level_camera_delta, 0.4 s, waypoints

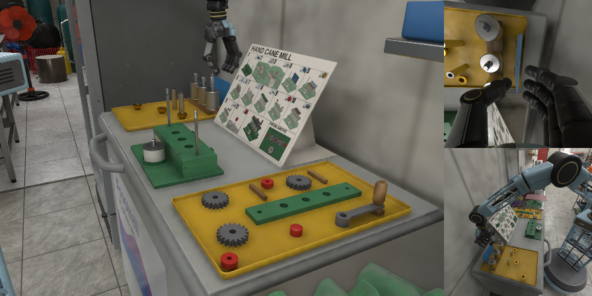R 1 263 1400, 7 100 4, 88 -8 46, 23, tips 0 -25 176, 30 22 178, 0 22 178, -30 22 178. Base. Camera 1286, 0 39 92, 100 0 0

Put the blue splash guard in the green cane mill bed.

R508552498500503500499t500500500i500500500m500500500r500500500 B500500500
